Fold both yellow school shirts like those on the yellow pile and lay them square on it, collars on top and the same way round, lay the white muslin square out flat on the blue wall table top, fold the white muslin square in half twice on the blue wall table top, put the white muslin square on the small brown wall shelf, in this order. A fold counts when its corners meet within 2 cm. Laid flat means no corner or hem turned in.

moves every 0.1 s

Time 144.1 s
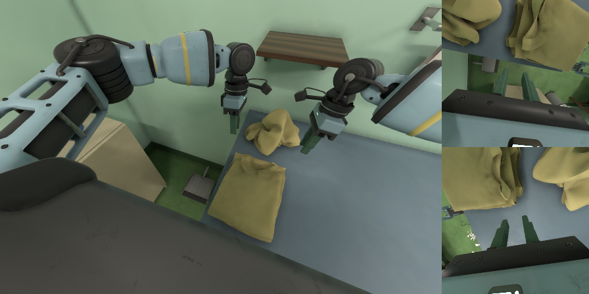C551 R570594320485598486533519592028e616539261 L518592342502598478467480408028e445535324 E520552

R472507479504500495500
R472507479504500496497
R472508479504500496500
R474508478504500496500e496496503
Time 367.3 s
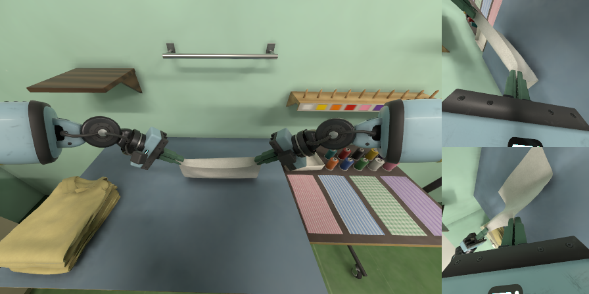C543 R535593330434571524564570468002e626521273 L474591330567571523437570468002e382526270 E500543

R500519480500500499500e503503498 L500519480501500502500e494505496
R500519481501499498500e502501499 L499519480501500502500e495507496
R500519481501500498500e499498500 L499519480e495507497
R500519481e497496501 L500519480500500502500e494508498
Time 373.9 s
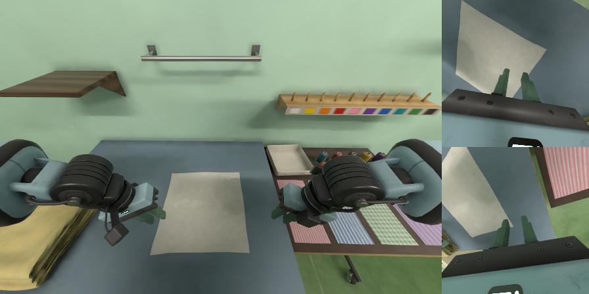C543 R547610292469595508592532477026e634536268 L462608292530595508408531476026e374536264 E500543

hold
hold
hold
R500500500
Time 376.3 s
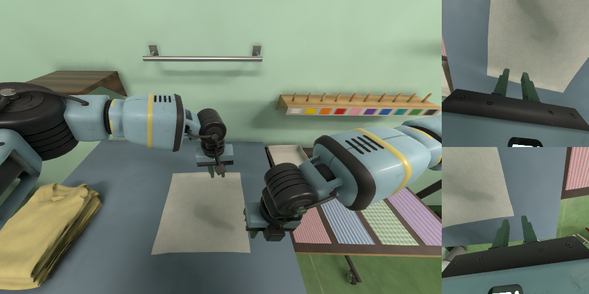C543 R532615283492600494600508501026e608531290 L505609331508600504400508499026e430533298 E500543

R492506497500500497500 L523510521501500503500
R492507497500500498500 L523511521501500502500
R493511495500500498500 L522518519500500502500
R493510497500500498500 L523517520501500502500
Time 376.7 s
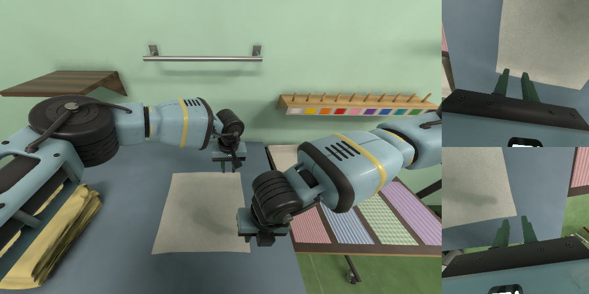C543 R528619282496600495600504501026e601533294 L515615340504600505400504499026e446540300 E500543

R493511497500500497500 L523517520501500503500
R493511496500500497500 L523519520500500503500
R494510497500500498500 L521518518500500502500
R496506498 L513512511501500501500
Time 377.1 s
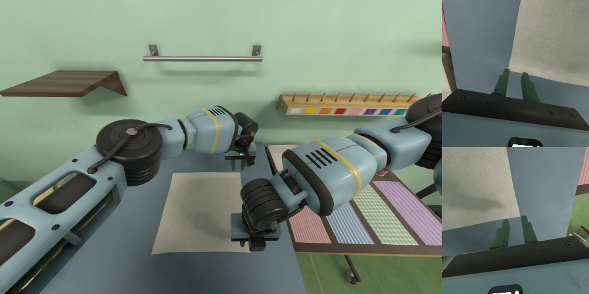C543 R525624280500600495600501501026e594536296 L524622348500600504400500499026e465550297 E500543

hold
hold
R500500500
R500502500 L500502500
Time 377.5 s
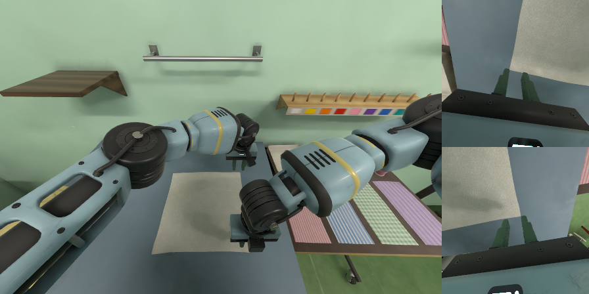C543 R525624280499600495600501501026e594536297 L524623349500600505400500499026e467551297 E500543

R500510500 L500509501
R500517500 L500517502
R500517501e495510502 L500518502
R500515501e495506502 L500515501
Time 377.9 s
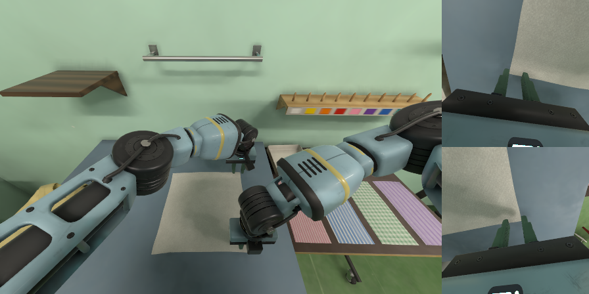C543 R525630280500600495600500501026e593540297 L524629349500600505400500499026e469555296 E500543

R500511500e496507501 L500511500
R500508500e498505501 L500509500
R500507500e498503501 L500506500
R500506500e498505500 L500505500
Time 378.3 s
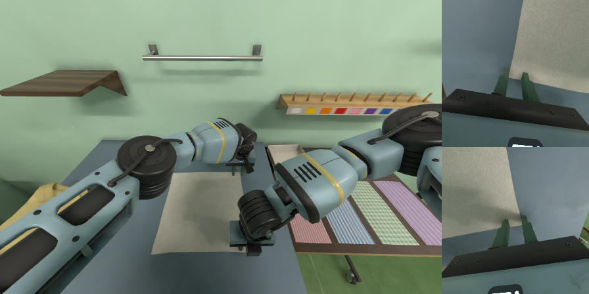C543 R525634280500600495600500501026e591542298 L524632349500600505400500499026e470557295 E500543

R500504500 L500503500
hold
R500502500 L500502500
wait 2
R500502500500500504500 L500502500500500503500
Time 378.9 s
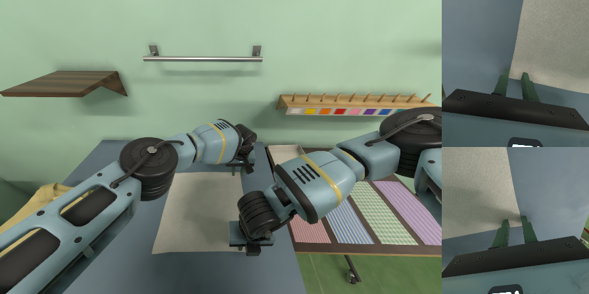C543 R525635280500600495600500501026e591543298 L524633350500600505400500499026e471558295 E500543

R500502500500500507500 L500502500500500504500
hold
R500502500500500502500 Le501507500
hold
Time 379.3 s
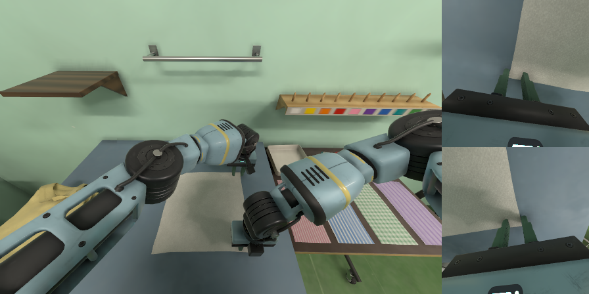C543 R525635280494600496600506501026e595544297 L525633349497600505400497499026e473559294 E500543

R500502500 Le498510499
R500502500499500501494 L499502500500500501494
R498502500 L498502500500500502500
R497502500500500501490 L498502500500500504490
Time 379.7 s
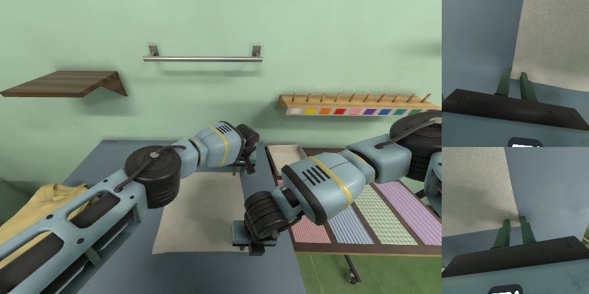C543 R525635281494600495600506501021e596544297 L524633350496600505400496499020e473562294 E500543

R495502500 L496502500
R494502500500500501493 L495502500500500501494
R493502500 L495502500500500501495
R494502500499499501497 L495502501500500501497
